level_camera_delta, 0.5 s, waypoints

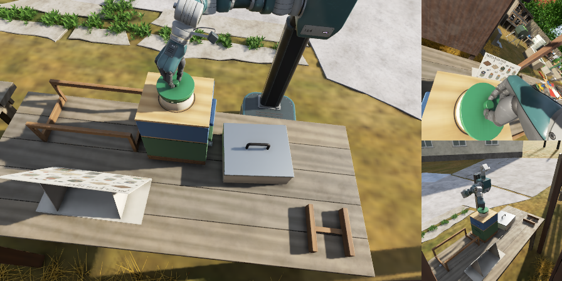R -87 657 597, 0 100 0, -58 0 -82, 11, tips 14 26 124, 16 60 126, 7 45 64, -10 43 56, -22 41 52. Base. Camera 1052, 4 87 49, 100 -5 0

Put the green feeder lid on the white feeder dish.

R501501500500500500489t501507499i501492498m500500501r500499501l501500501 B500500500
